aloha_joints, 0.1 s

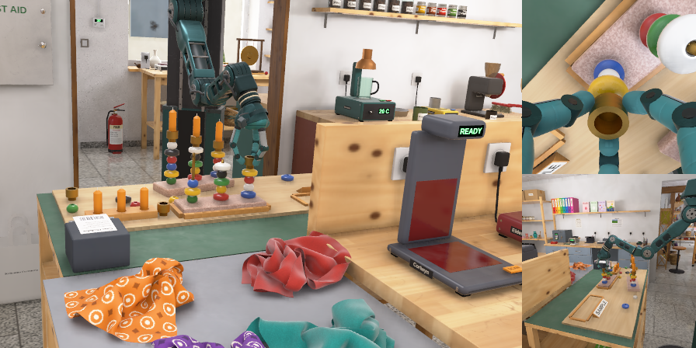R joints -30 38 78 12 -77 164, 548 300 154, 0 1 -100, -67 -74 0, 30, tips 0 -23 153, 19 11 153, -21 12 153. Torso joints 775. Base. Camera 2102 447 525, -96 -7 -26, -9 99 6
[-0.528, 0.663, 1.359, 0.209, -1.352, 2.858, 0.20, 0.000, -0.023, 0.153, 0.019, 0.011, 0.153, -0.021, 0.012, 0.153, 0.775, 0.000, 0.000, 0.000]

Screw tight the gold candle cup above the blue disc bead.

[-0.544, 0.658, 1.372, 0.150, -1.345, 2.928, 0.22, 0.000, -0.025, 0.153, 0.020, 0.012, 0.153, -0.021, 0.012, 0.153, 0.775, 0.000, 0.000, 0.001]
